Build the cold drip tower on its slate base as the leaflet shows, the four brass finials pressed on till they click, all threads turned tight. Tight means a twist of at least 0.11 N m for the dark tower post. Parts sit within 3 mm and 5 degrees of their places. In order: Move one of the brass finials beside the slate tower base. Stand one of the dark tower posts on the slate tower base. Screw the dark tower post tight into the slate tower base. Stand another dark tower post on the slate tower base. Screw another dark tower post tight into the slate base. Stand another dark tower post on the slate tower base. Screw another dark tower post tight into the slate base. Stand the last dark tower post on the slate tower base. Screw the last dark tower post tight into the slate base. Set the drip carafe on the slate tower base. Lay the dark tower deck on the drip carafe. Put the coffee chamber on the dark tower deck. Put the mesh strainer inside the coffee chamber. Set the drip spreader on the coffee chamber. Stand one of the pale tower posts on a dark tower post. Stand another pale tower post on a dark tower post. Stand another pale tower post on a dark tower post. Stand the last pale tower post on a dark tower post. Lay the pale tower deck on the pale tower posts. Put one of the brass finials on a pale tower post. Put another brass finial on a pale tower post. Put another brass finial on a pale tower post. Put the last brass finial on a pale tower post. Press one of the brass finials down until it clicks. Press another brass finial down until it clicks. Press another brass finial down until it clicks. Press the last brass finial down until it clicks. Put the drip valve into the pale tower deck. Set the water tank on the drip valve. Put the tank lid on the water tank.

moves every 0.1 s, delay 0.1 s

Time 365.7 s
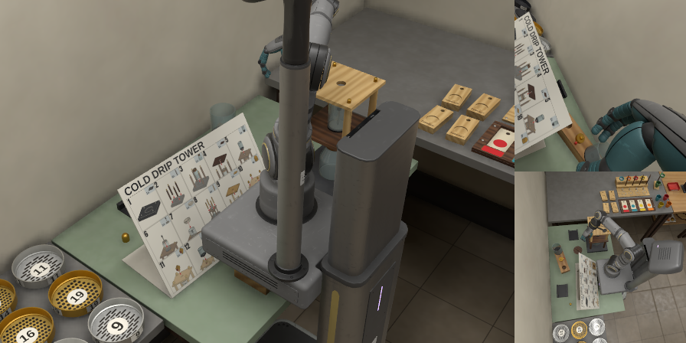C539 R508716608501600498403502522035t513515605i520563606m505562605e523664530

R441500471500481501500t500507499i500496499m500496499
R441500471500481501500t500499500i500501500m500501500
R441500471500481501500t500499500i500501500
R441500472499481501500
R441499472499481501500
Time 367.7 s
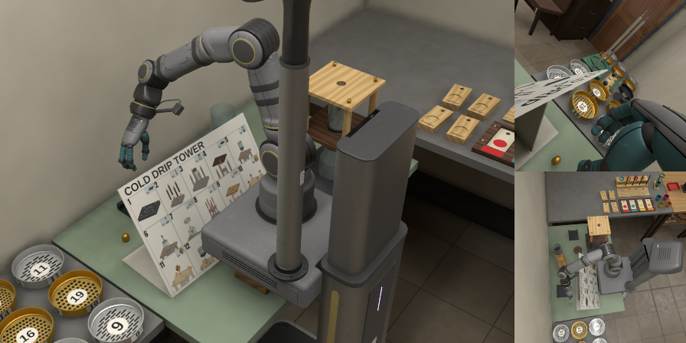C539 R423754565501600500445500416032t513517604i520561605m505561605e497667557

R480560490500482501500
R480560490500482501500
R480561490500482500500
R480560490500482500500
R483557491500485501500
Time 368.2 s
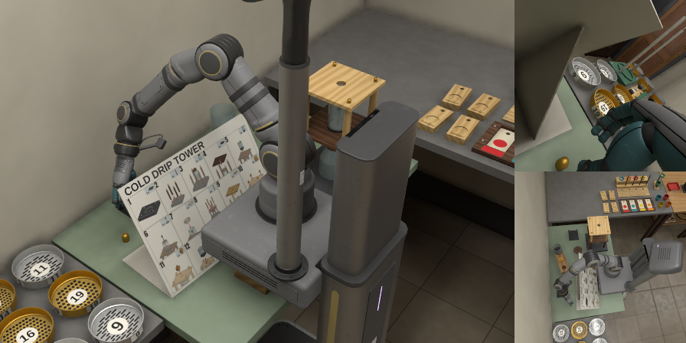C539 R414781560501600499470500404032t513517604i520561605m505561605e478682569

R487552493501488501500
R493540496501493501500
R497527499
R500513500
hold
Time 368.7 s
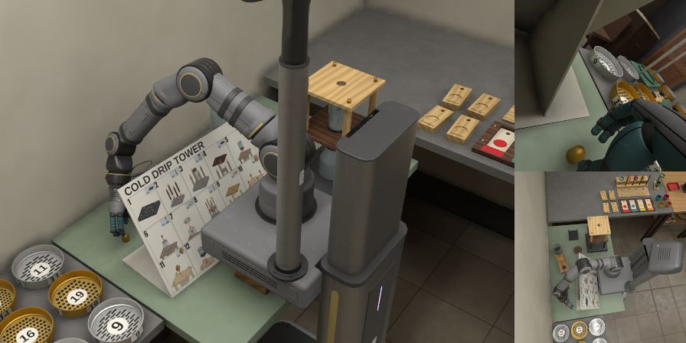C539 R409800558500600500484500401032t513517604i520561605m505561605e466698573

hold
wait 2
R500500501
hold
R500503501
R501507501
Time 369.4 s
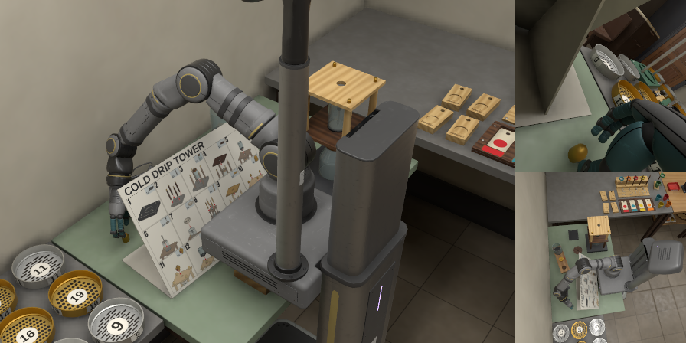C539 R409801558500600500484500401032t513517604i520561605m505561605e465699574

R501513501
R501517500
R501516500
R501512500
R501507501
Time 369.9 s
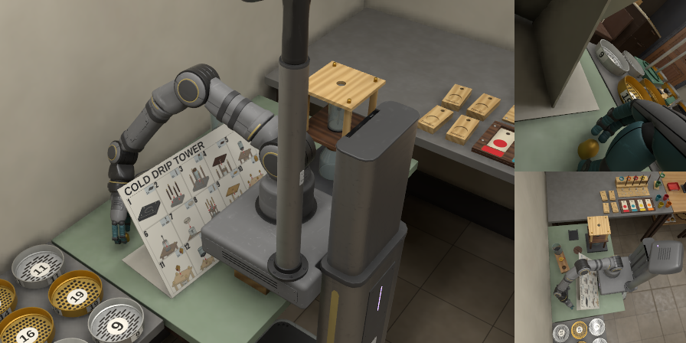C539 R410807558500600500484500401032t513517604i520561605m505561605e464703575

hold
hold
R500499500
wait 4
R502499500
hold
hold
